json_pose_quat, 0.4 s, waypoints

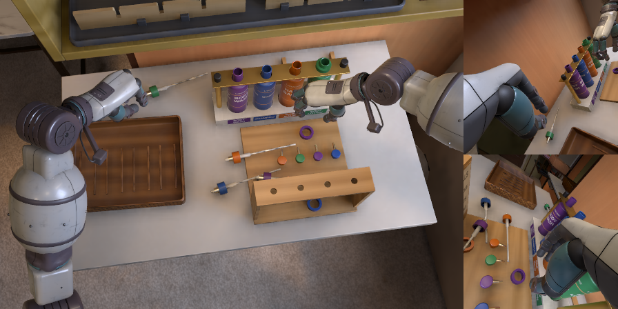R 727 -200 124, 5 2 -100, 42 90 4, 47, tips 22 24 153, 30 91 155, 6 92 155. L 743 234 270, 23 -21 -95, -71 63 -31, 0, tips 19 -43 150, 28 -65 155, 9 -56 77. Base. Camera 263 77 1195, 33 -4 -94, -13 -99 0
{"right": {"position": [0.727, -0.200, 0.124], "rotation": [0.022, 0.218, 0.976, 0.015], "gripper": 0.047, "thumb": [0.022, 0.024, 0.153], "index": [0.030, 0.091, 0.155], "middle": [0.006, 0.092, 0.155]}, "left": {"position": [0.743, 0.234, 0.270], "rotation": [0.066, -0.403, 0.902, -0.143], "gripper": 0.000, "thumb": [0.019, -0.043, 0.150], "index": [0.028, -0.065, 0.155], "middle": [0.009, -0.056, 0.077]}, "base": [0.000, 0.000, 0.000]}

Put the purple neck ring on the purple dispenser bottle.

{"right": {"position": [0.715, -0.192, 0.072], "rotation": [0.005, 0.191, 0.981, 0.015], "thumb": [0.021, 0.024, 0.153]}, "left": {"position": [0.742, 0.234, 0.269], "thumb": [0.023, -0.070, 0.140], "index": [0.032, -0.037, 0.141], "middle": [0.009, -0.055, 0.079]}}
